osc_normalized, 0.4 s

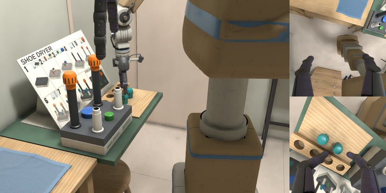R 334 -459 77, 0 0 -100, -27 96 0, 47, tips 0 -33 146, 0 31 147. L 266 222 502, 0 0 -100, 0 -100 0, 126, tips 0 75 146, 0 -74 147. Base. Camera 169 769 666, 5 -89 -45, -100 -6 -1

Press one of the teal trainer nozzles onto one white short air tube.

[0.001, 0.003, -0.087, 0.000, 0.000, 0.000, 0.25, 0.000, 0.000, 0.000, 0.000, 0.000, 0.000, 0.000, 0.000, 0.000, 0.000, 0.000, 0.000, -1.00, 0.000, 0.000, 0.000, 0.000, 0.000, 0.000, 0.000, 0.000, 0.000]
